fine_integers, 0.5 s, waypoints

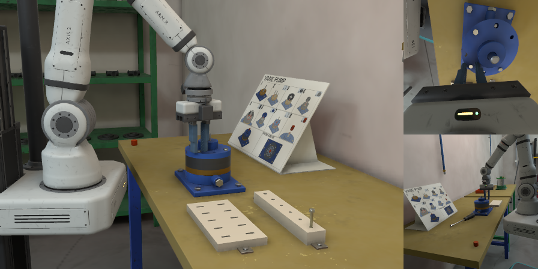R 383 13 112, 0 0 -100, 89 46 0, 19. Base. Camera 352 -1056 368, 3 98 -20, 100 -3 0
38324,1304,11249,16256,26872,44,1932,0,0,0

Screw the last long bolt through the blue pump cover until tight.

38331,1304,11249,1685,31373,55,1932,-6,1,0
